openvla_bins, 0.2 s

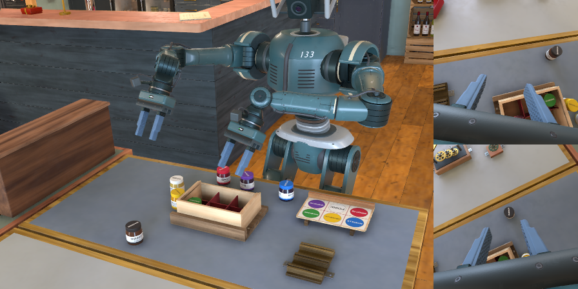R -205 -31 1397, -29 96 -2, -76 -22 61, 50. L 39 63 1327, -40 91 0, -62 -28 73, 64. Base. Camera 840, -5 -92 -40

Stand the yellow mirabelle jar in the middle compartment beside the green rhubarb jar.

103 150 130 129 99 113 116 106 136 164 132 162 139 161 128 128 128
